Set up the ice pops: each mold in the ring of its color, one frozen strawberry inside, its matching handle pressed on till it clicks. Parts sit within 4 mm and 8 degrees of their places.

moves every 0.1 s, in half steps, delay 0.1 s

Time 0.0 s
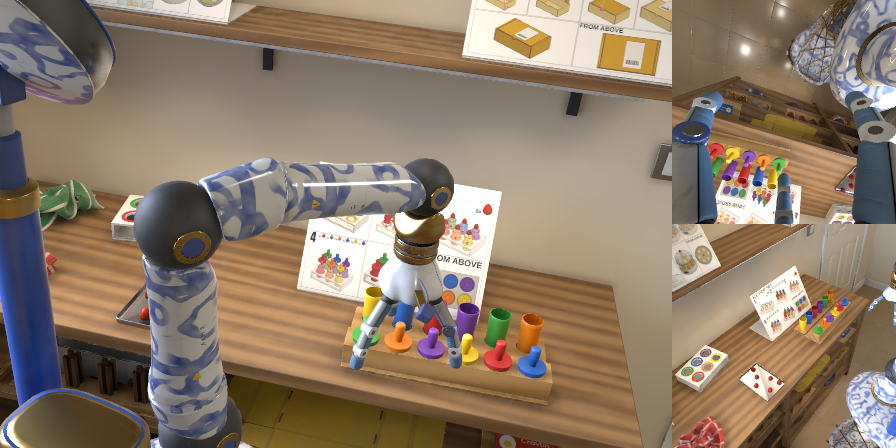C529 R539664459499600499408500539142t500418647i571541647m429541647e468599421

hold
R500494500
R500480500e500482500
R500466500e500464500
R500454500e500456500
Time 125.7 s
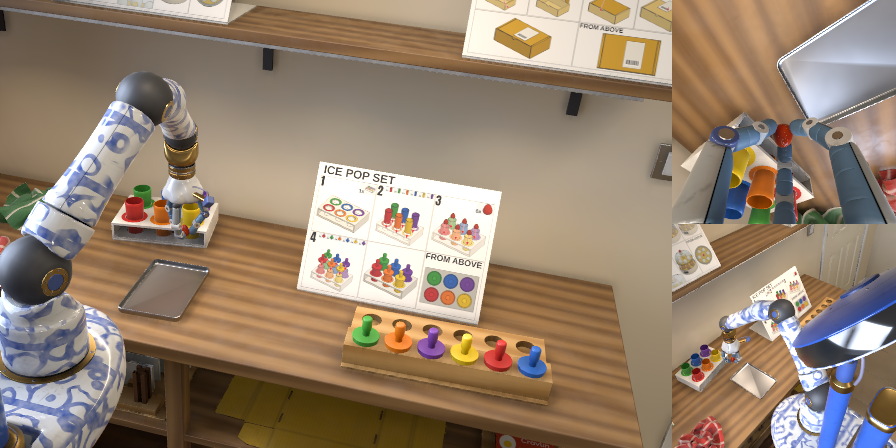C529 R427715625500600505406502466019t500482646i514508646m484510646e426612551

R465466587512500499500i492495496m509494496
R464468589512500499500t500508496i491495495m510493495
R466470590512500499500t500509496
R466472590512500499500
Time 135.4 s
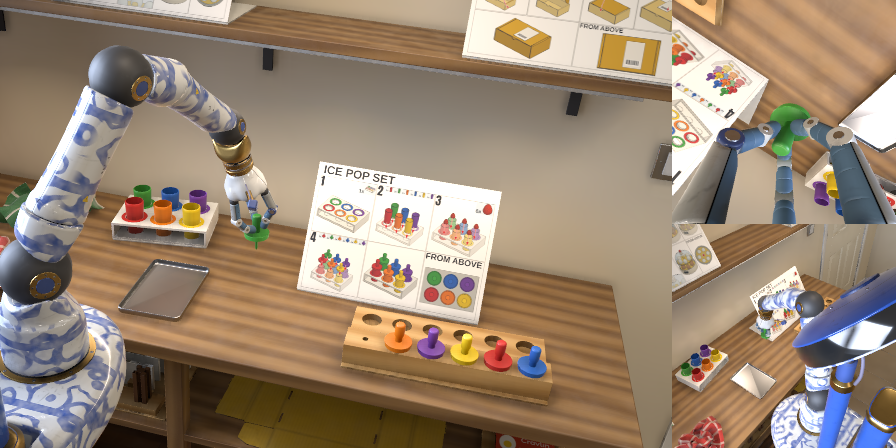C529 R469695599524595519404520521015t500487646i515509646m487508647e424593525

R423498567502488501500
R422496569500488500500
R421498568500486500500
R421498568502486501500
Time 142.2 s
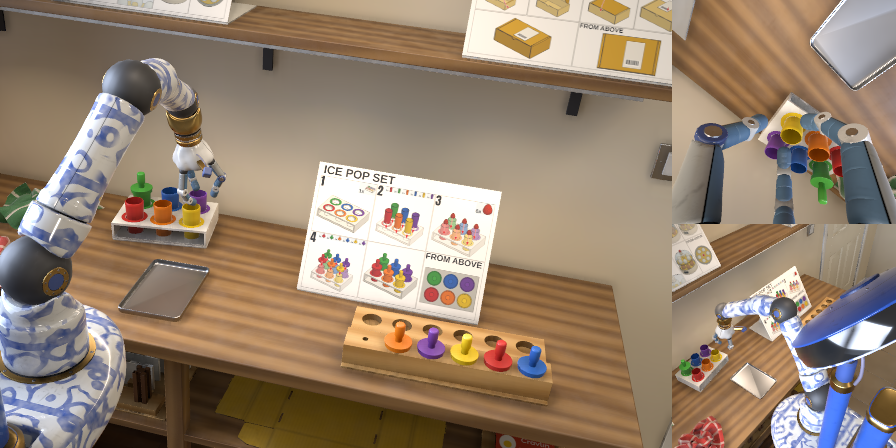C529 R441698629512597519401512502044t500470647i526515647m474515647e425604542

R581502433496512503500
R582504435495512502500
R582504435495512502500
R582504435496512503500
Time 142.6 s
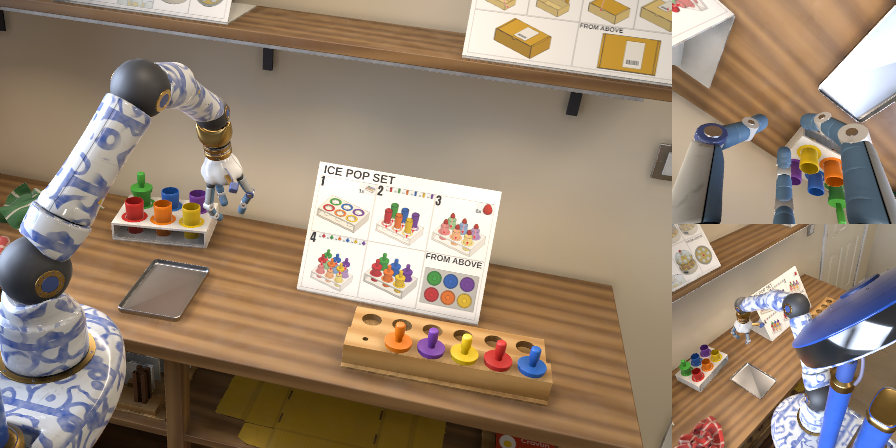C529 R459699614512598516401510510044t500470647i526515647m474515647e431601534

R581504433496514503500
R582504435496514503500
R582504435496512503500
R583504433496512503500
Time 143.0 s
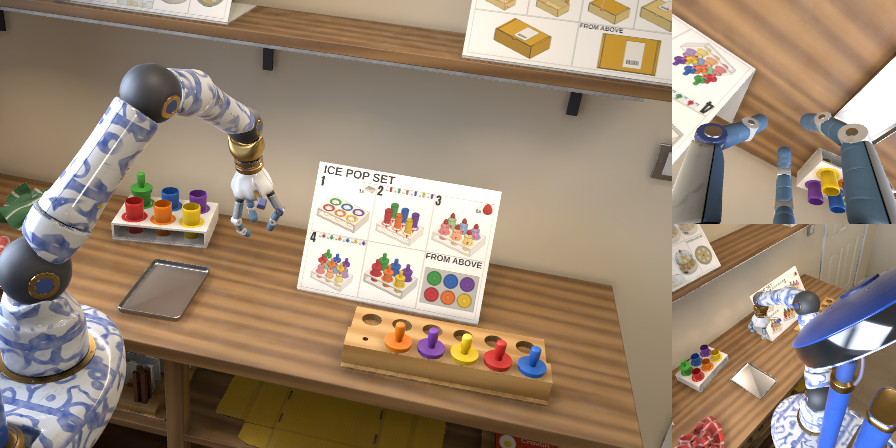C529 R477700599511599513402508520044t500470647i526515647m474515647e437601526

R583504433496514503500
R582504435496514503500
R580504434496512503500
R580504434496512503500
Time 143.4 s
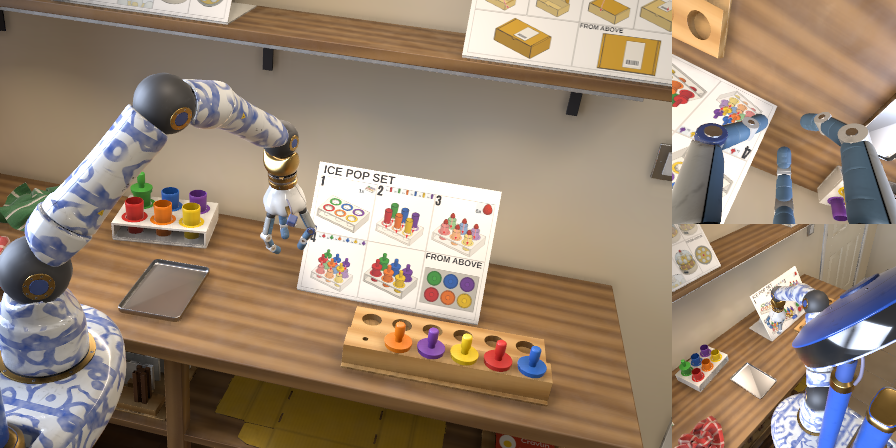C529 R495701584509599509405506529044t500470647i526515647m474515647e444603520

R583504433496512503500
R583504433496512503500
R580504434497512501500
R580504434497512501500
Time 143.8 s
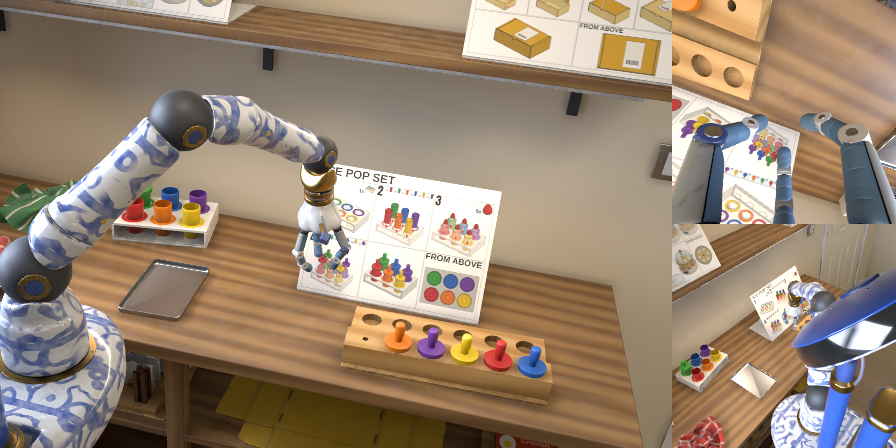C529 R513702569507600507408504538044t500470647i526515647m474515647e451608515

R583504433497512501500
R583504433497510501500
R581506433497510501500
R580508434497510501500
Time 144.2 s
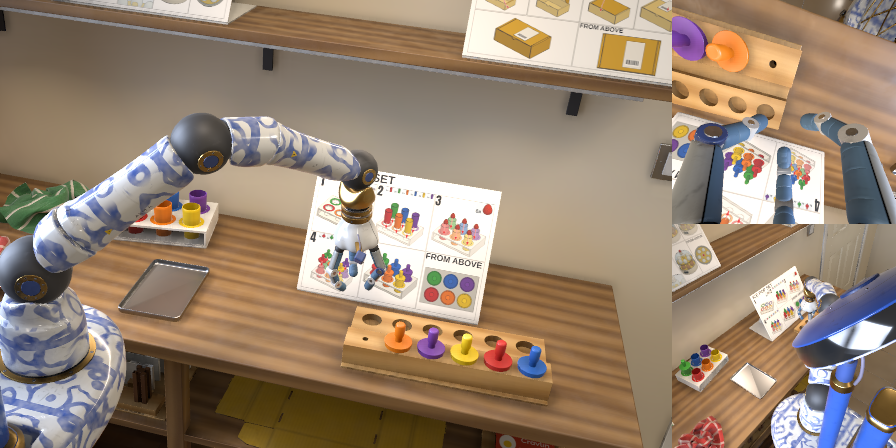C529 R531703554506600504411504545044t500470647i526515647m474515647e460617511

R582510435497508501500
R579512438497508501500
R563518448498506499500
R545522462498504499500
